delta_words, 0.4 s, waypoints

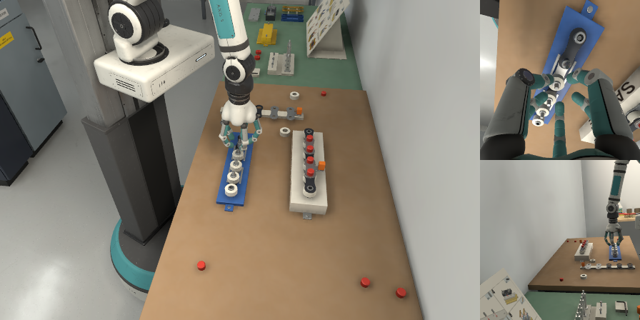R -5 689 814, 0 100 0, 79 0 -62, 45, tips 0 -30 146, 30 -11 146, 18 24 146, -19 25 146, -29 -10 146. Base. Camera 1620, 0 69 72, 100 0 0

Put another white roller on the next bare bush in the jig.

R right 84 down 1 away 136 ccw 5 open 2t500499500i500500500m501501501r500501500l499500500 B500500500
